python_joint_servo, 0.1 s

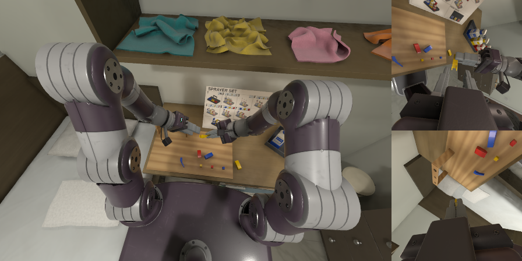R joints -4 7 42 111 87 43 -27, 390 -15 315, 18 70 -69, -69 -41 -59, 5. L joints 5 19 -2 141 78 47 -80, 363 57 376, 17 -71 -69, -18 -71 68, 35. Torso joints 833. Base. Camera 12 9 916, 55 6 -84, 11 -99 0
right.servo_j([-0.063, 0.124, 0.728, 1.932, 1.520, 0.756, -0.463])
right.gripper.move(0.005)
left.servo_j([0.094, 0.325, -0.029, 2.463, 1.358, 0.826, -1.402])
left.gripper.move(0.035)
torso.move(0.833)
base.move(0.000, 0.000, 0.000)

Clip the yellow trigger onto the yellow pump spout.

right.servo_j([-0.058, 0.125, 0.729, 1.932, 1.516, 0.759, -0.464])
right.gripper.move(0.000)
left.servo_j([0.087, 0.324, -0.029, 2.463, 1.362, 0.823, -1.400])
base.move(0.000, -0.008, 0.000)
